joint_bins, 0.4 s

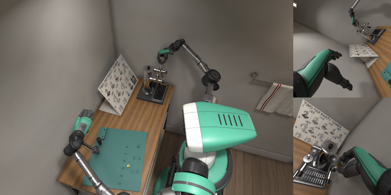R joints 88 97 -63 67 102 -72 -22, 407 -687 1086, 5 6 -100, 99 -13 4, 6, tips 15 33 125, 24 57 126, 5 52 124, -10 43 57, -22 41 51. L joints 89 30 -57 66 122 -60 -76, 642 29 1161, 42 -50 -76, 14 86 -49, 96, tips 15 12 123, 21 -106 124, 4 -106 125, -13 -107 122, -28 -104 102. Torso joints 250. Base. Camera 169 502 2084, 18 -62 -76, -95 -30 2

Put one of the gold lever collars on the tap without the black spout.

127 128 127 128 129 130 128 0 129 129 128 128 128 128 129 127 127 128 128 128 128 128 128 128 128 128 128 128 128 128 255 128 128 128 128 128 128 128 128 128 128 128 128 128 128 128 128 128 128 128
